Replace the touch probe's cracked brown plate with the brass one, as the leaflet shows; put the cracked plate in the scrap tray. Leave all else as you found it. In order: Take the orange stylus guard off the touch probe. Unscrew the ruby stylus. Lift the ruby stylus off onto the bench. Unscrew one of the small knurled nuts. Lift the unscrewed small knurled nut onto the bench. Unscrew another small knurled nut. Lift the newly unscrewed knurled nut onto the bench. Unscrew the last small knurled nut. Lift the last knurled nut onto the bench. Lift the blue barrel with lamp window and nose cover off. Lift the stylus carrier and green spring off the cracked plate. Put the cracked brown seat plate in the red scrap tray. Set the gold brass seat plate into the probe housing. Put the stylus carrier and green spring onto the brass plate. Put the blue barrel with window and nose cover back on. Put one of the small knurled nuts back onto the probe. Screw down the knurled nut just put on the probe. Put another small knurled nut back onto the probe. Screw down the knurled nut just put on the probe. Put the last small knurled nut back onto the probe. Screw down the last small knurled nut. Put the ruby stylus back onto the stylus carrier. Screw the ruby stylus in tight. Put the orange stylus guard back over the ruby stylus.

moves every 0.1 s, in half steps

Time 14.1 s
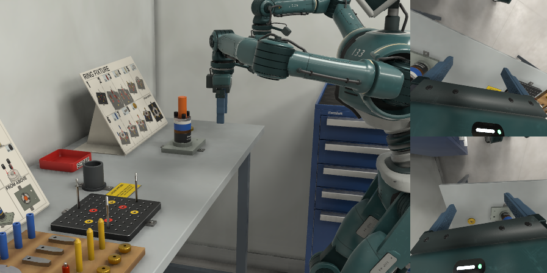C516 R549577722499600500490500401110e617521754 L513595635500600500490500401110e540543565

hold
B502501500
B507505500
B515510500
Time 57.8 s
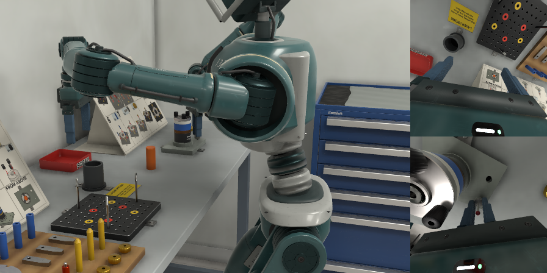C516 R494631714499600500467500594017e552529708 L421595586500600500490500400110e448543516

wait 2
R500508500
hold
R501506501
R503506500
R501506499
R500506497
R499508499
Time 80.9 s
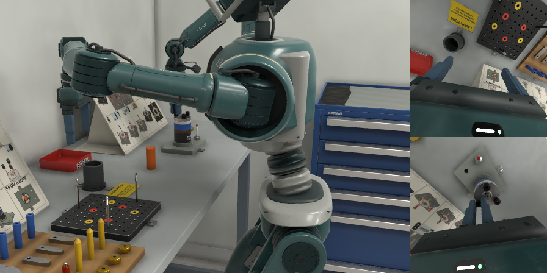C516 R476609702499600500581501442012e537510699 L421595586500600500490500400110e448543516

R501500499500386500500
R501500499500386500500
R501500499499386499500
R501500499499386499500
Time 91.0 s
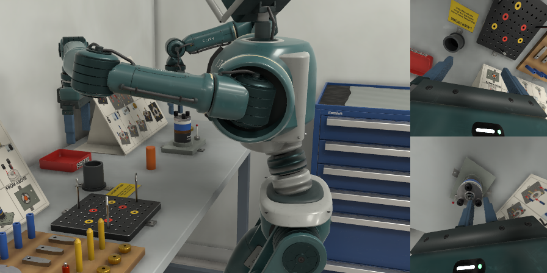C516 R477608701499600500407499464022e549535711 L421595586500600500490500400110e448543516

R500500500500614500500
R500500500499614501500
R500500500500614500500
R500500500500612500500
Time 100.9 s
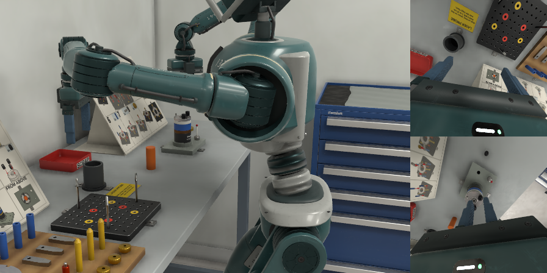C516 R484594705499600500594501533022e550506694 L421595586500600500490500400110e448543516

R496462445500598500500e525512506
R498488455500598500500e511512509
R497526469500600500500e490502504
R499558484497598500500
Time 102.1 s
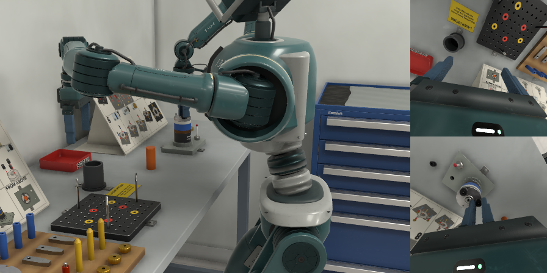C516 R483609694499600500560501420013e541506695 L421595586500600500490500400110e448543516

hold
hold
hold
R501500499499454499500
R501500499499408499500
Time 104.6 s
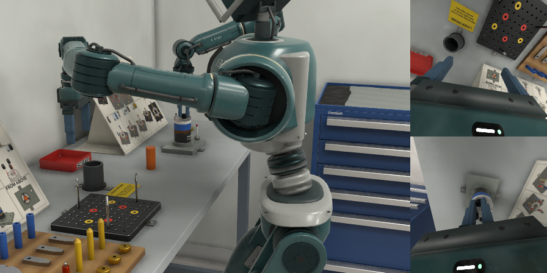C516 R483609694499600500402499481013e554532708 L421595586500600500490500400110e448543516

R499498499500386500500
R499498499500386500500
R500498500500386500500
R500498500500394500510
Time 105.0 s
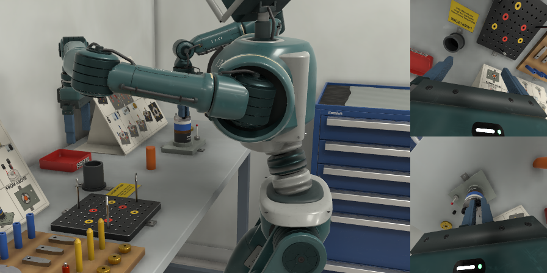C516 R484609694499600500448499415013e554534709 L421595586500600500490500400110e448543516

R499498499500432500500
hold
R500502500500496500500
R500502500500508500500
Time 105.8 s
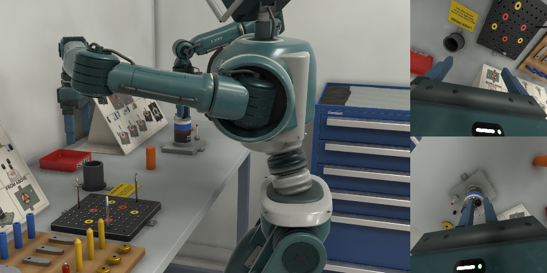C516 R483609694499600500430499428023e554533709 L421595586500600500490500400110e448543516

R501500501500612500500
R500500500500612500500
R499500499500612500500
R500500500500614500500
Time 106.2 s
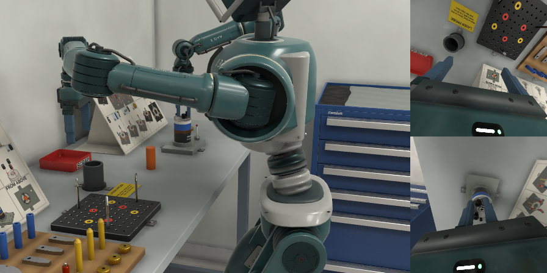C516 R483609694499600500400499502023e553531708 L421595586500600500490500400110e448543516

R500500500500612500500
R500498500501612501500
R500500500501612501500
R500500500499612501500
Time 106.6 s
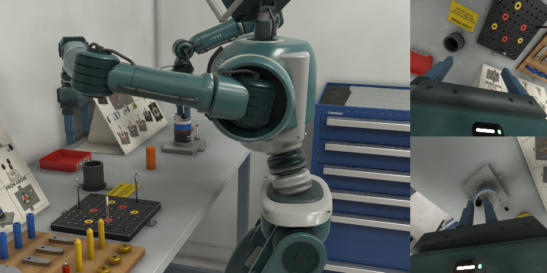C516 R483609694499600500434499575023e553528707 L421595586500600500490500400110e448543516

R500500500499612501500
R500500500500614500500
R501500499500612500500
R500500500500612500500
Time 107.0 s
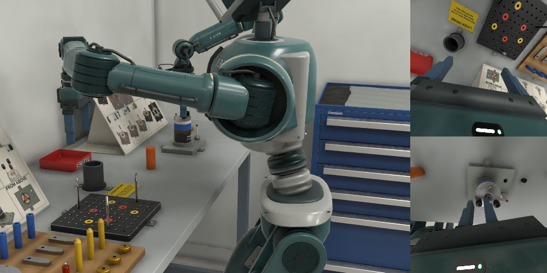C516 R483609694499600500510500599023e552524706 L421595586500600500490500400110e448543516

R500500500500612500500
R500500500500612500500
R500500500500612500500
R500500500500612500500
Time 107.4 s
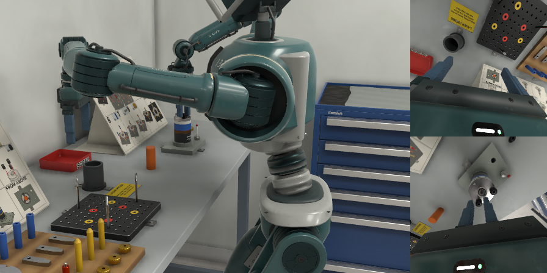C516 R483609694499600500580501561023e550520704 L421595586500600500490500400110e448543516

R500500500500612500500
R500500500500612500500
R501500499500614500500
R500500500500614500500
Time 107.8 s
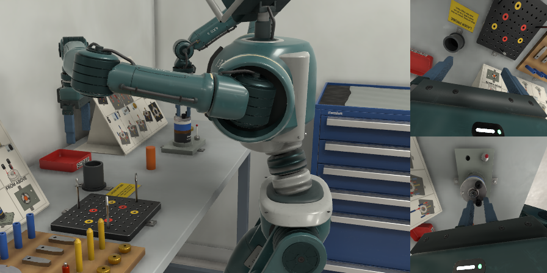C516 R483609694499600500598501482023e547514701 L421595586500600500490500400110e448543516

R500500500500612500500
R500500500500604500500
R500500500500566500500
R500498500500526500500
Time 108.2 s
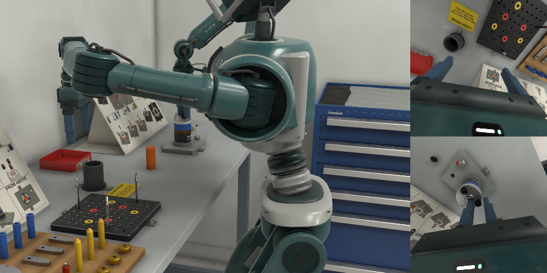C516 R483609694499600500565501424023e542508697 L421595586500600500490500400110e448543516

hold
R500500500
R500500500500498500477
hold
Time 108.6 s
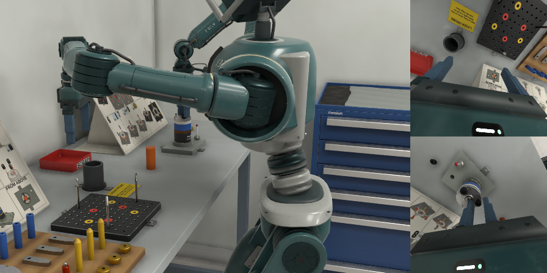C516 R483609694499600500563500423017e542507696 L421595586500600500490500400110e448543516

hold
hold
R501500499499494499500
R501500499499456499500
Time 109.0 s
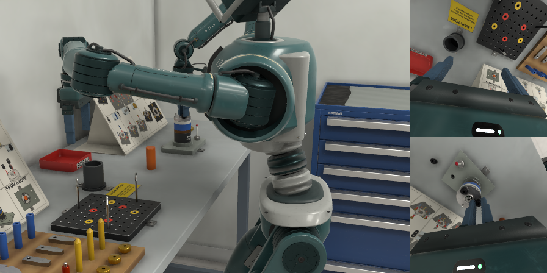C516 R483608694499600500565500424013e543508697 L421595586500600500490500400110e448543516

R501500499500412500500
R500500500500392500500
R500500500500388500500
R500500500500388500500
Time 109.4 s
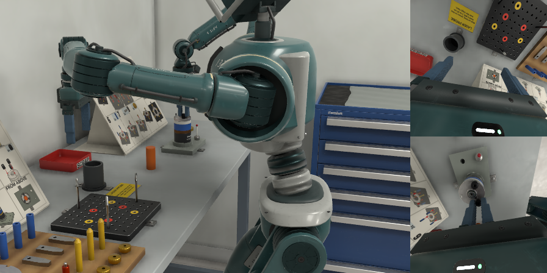C516 R483608694499600500599501485013e547514701 L421595586500600500490500400110e448543516

R500500500500388500500
R500500500500388500500
R500500500500388500500
R500500500500388500500
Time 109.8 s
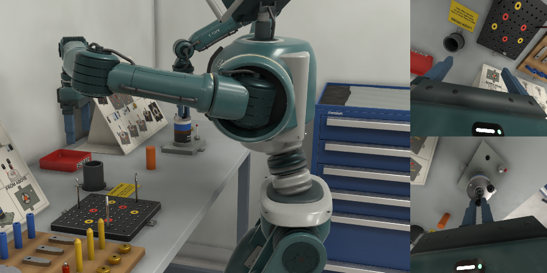C516 R483608694499600500578501562013e550520704 L421595586500600500490500400110e448543516

R500500500500388500500
R500500500500386500500
R500500500500386500500
R500500500500388500500
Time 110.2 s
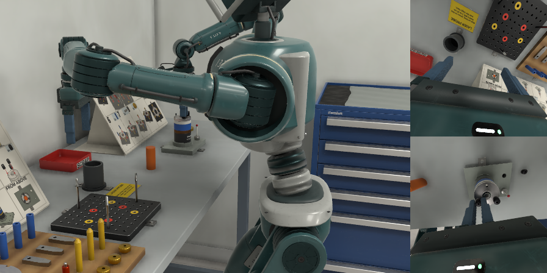C516 R484608694499600500507500600013e552525706 L421595586500600500490500400110e448543516

R499500499500388500500
R499500499500388500500
R499500499500388500500
R499500499500388500500
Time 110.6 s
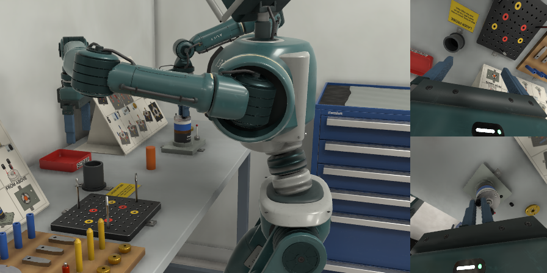C516 R484608694499600500432499574013e553528707 L421595586500600500490500400110e448543516

R499500499500386500500
R499500499500388500500
R499500499500388500500
R499500499500386500500
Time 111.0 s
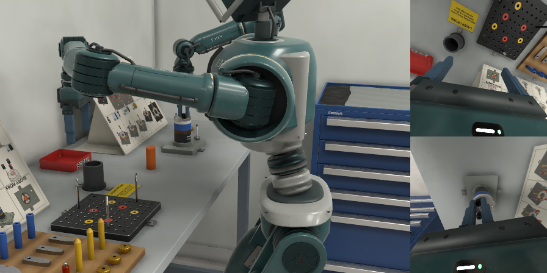C516 R483608694499600500400499500013e554531708 L421595586500600500490500400110e448543516

R499500499500388500500
R499500499500388500500
R499500499500388500500
R499500499500388500500
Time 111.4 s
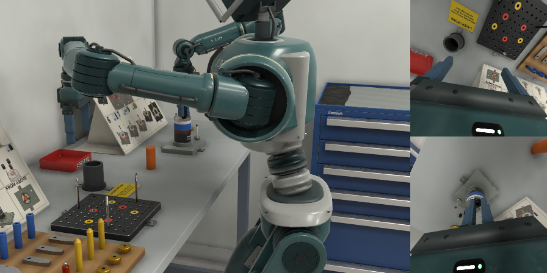C516 R483608694499600499432499427013e555534709 L421595586500600500490500400110e448543516

R499500499500394500510
R499500499500432500500
hold
hold
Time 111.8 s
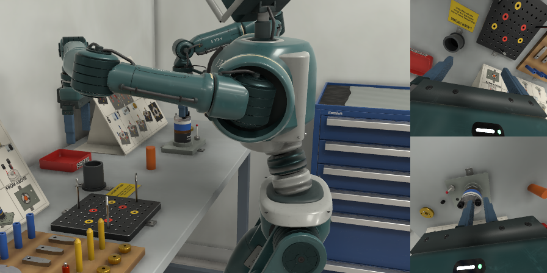C516 R483608694499600499476499403023e555535709 L421595586500600500490500400110e448543516

R500500500500508500500
R500500500500546500500
R501500501500588500500
R501500501500608500500
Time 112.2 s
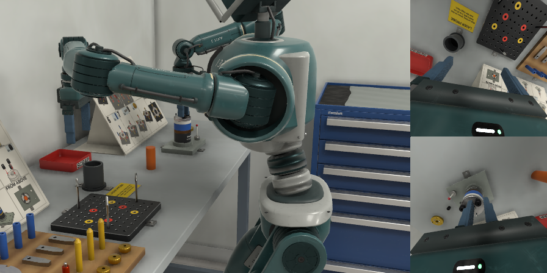C516 R483608694499600499447499416023e554534709 L421595586500600500490500400110e448543516

R500500500500612500500
R500500500500612500500
R500500500500612500500
R500500500500614500500
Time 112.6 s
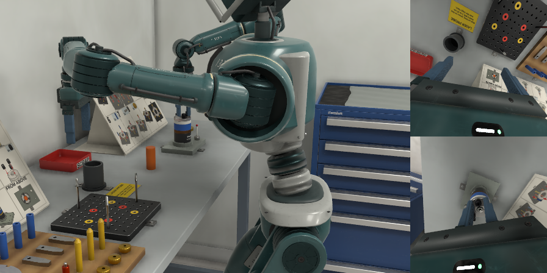C516 R483608694499600500402499481023e554532708 L421595586500600500490500400110e448543516

R500500500500614500500
R500500500500612500500
R500500500500612500500
R500500500500612500500
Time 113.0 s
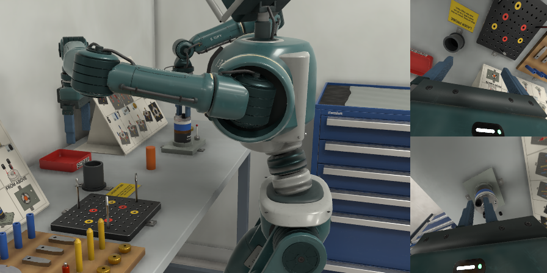C516 R483608694499600500420500560023e553529708 L421595586500600500490500400110e448543516

R500500500500612500500
R500500500500612500500
R500500500500612500500
R500500500500612500500
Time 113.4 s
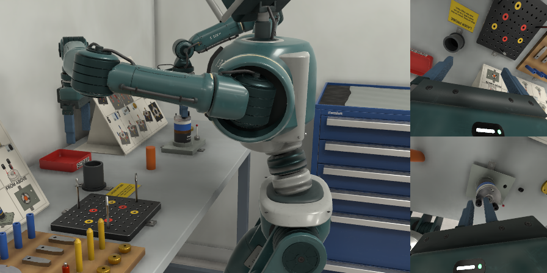C516 R483609694499600499488500599023e552526706 L421595586500600500490500400110e448543516

R500500500501614501500
R500500500500612500500
R501500499500612500500
R500500500500612500500
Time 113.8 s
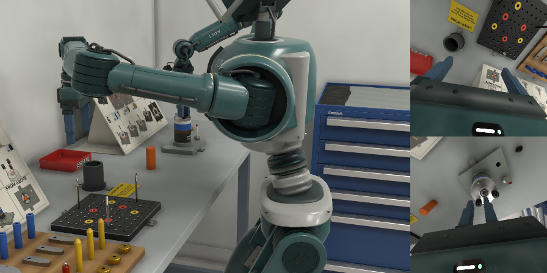C516 R483608694499600500565501576023e550521704 L421595586500600500490500400110e448543516

R500500500500614500500
R500500500500612500500
R500500500500612500500
R501500499500612500500
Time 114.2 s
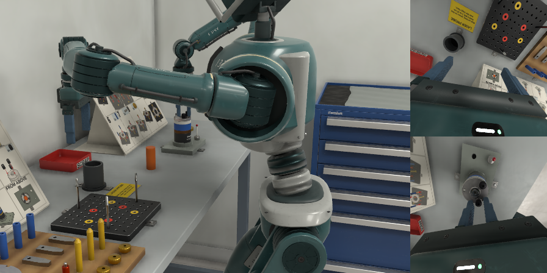C516 R483609694499600500600501503023e548515702 L421595586500600500490500400110e448543516

R500500500500612500500
R500500500500612500500
R500500500500604500500e483474483
R500500500500566500500
